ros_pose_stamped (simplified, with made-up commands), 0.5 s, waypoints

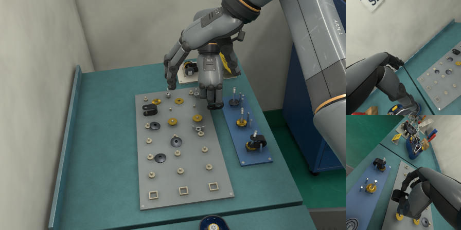R 460 -146 98, 1 -3 -100, 9 100 -3, 7, tips 17 28 108, 25 60 110, 6 45 64, -14 43 57. L 497 92 368, 0 0 -100, -100 0 0, 96, tips 17 13 122, 29 -106 123, 6 -107 125, -18 -107 121. Camera 516 642 753, 7 -75 -66, -100 -1 -8
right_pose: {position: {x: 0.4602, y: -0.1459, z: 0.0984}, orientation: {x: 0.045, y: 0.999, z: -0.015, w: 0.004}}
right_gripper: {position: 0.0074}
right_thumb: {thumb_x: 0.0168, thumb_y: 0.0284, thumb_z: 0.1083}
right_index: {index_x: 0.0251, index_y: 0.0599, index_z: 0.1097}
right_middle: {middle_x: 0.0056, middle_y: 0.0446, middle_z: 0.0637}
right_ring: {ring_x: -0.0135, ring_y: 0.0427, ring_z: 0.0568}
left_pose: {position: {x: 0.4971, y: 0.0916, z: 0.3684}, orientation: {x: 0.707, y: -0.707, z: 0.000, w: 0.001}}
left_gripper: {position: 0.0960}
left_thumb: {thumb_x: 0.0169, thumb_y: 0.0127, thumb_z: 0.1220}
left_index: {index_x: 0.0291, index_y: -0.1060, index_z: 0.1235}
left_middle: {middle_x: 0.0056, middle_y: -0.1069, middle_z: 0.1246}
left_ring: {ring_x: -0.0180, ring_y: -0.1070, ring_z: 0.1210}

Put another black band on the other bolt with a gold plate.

right_pose: {position: {x: 0.4202, y: -0.1288, z: 0.1105}, orientation: {x: 0.048, y: 0.999, z: -0.018, w: 0.002}}
right_gripper: {position: 0.0000}
right_thumb: {thumb_x: 0.0194, thumb_y: 0.0449, thumb_z: 0.1006}
right_index: {index_x: 0.0241, index_y: 0.0441, index_z: 0.1003}
right_middle: {middle_x: 0.0056, middle_y: 0.0446, middle_z: 0.0641}
right_ring: {ring_x: -0.0134, ring_y: 0.0422, ring_z: 0.0573}
left_pose: {position: {x: 0.4970, y: 0.0916, z: 0.3685}, orientation: {x: 0.707, y: -0.707, z: 0.000, w: 0.000}}
